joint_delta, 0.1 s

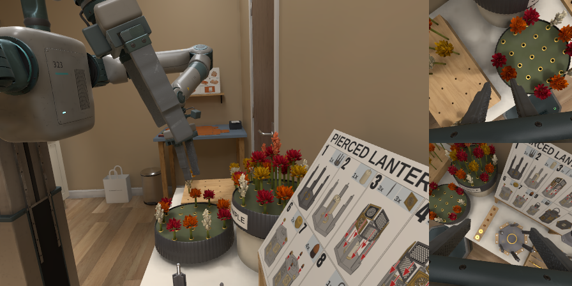R joints 104 79 -84 125 -85 83 -158, 515 -391 417, 34 16 -93, 43 -90 0, 128. L joints 98 22 -120 130 63 -65 92, 463 57 173, 20 -8 -98, -38 -92 0, 42. Torso joints 843. Base. Camera 613 -779 475, -8 97 -23, 100 7 -5

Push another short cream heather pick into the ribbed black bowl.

R501500500500500501500500 L503584457566445502478500 B500500500
